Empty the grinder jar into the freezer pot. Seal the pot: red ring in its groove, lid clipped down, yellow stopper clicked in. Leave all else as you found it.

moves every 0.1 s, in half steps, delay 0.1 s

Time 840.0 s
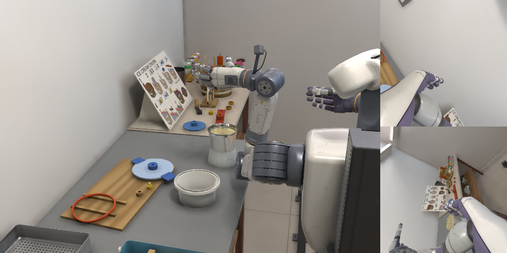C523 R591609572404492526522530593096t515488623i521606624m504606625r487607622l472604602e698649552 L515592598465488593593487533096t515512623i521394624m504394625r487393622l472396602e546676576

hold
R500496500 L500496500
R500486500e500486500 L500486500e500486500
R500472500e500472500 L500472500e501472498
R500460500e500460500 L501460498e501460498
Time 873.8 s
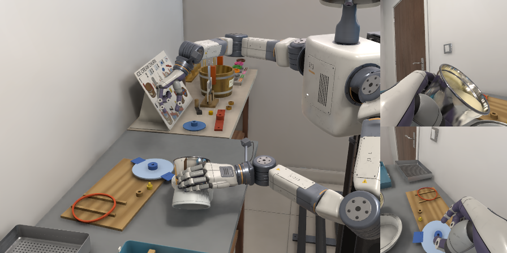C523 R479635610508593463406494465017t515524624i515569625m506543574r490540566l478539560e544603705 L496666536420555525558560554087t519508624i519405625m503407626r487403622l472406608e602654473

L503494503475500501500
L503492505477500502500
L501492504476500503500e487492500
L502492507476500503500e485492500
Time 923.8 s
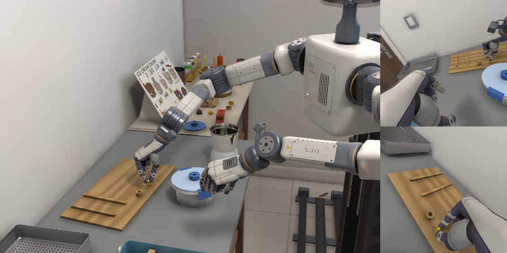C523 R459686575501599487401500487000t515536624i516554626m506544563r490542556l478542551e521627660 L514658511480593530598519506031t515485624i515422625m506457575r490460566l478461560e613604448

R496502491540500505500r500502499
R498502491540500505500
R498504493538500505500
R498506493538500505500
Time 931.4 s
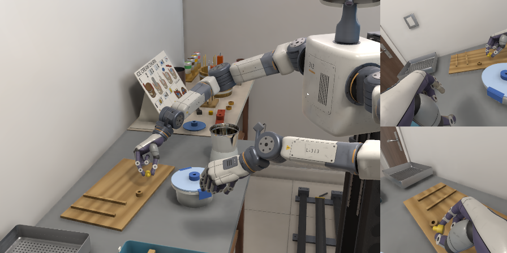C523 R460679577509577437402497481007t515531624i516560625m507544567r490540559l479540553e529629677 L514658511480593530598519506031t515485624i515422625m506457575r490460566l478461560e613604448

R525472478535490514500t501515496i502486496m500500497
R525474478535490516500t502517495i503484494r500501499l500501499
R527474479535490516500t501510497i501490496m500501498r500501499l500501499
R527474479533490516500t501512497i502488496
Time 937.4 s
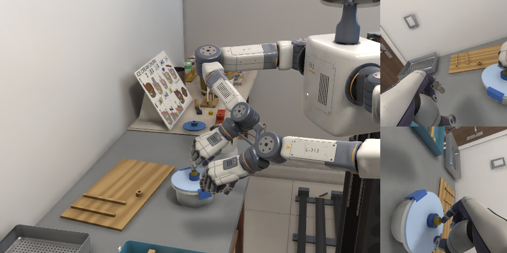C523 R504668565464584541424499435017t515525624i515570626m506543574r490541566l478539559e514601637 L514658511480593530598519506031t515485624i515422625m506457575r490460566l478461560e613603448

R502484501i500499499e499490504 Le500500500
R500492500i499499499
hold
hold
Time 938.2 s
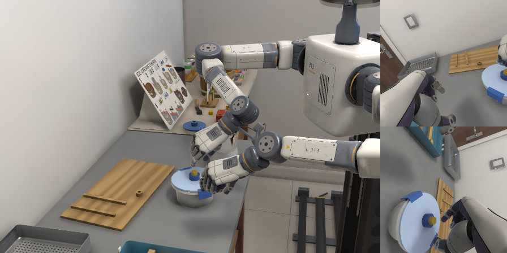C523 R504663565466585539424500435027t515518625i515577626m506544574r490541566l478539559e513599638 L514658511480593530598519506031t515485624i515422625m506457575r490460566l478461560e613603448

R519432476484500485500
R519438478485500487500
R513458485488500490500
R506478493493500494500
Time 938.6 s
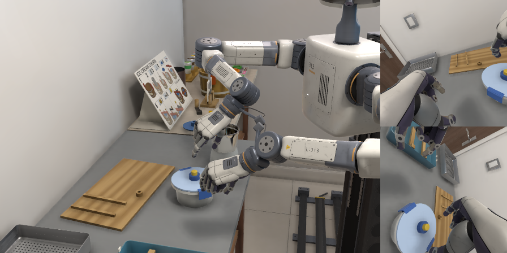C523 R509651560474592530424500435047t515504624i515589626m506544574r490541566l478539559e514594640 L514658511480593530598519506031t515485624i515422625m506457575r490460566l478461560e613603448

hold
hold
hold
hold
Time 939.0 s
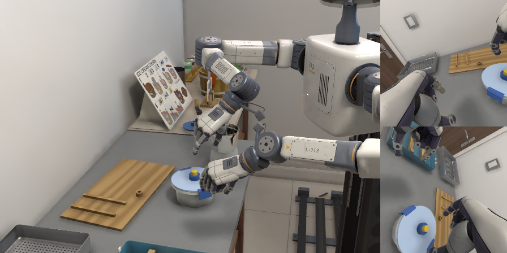C523 R509649560476593528424500435048t515504624i515589626m506544574r490541566l478539559e514593641 L514658511480593530598519506031t515485624i515422625m506457575r490460566l478461560e613603448

hold
hold
hold
hold
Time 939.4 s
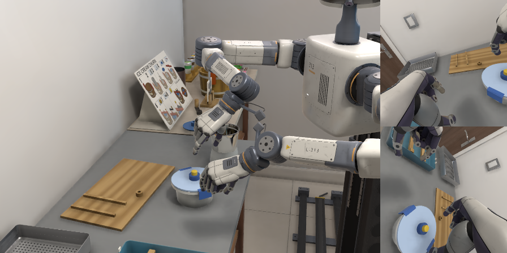C523 R509649560476593528424500435048t515504624i515589626m506544574r490541566l478539559e514593641 L514658511480593530598519506031t515485624i515422625m506457575r490460566l478461560e613603448

hold
hold
hold
hold
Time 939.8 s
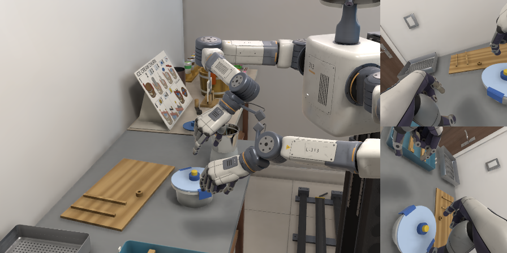C523 R509649560476593528424500435048t515504624i515589626m506544574r490541566l478539559e514593641 L514658511480593530598519506031t515485624i515422625m506457575r490460566l478461560e613603448

hold
hold
hold
hold
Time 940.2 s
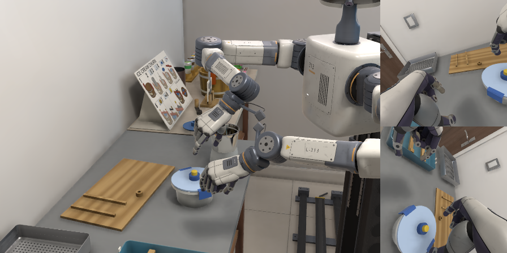C523 R509649560476593528424500435048t515504624i515589626m506544574r490541566l478539559e514593641 L514658511480593530598519506031t515485624i515422625m506457575r490460566l478461560e613603448

done
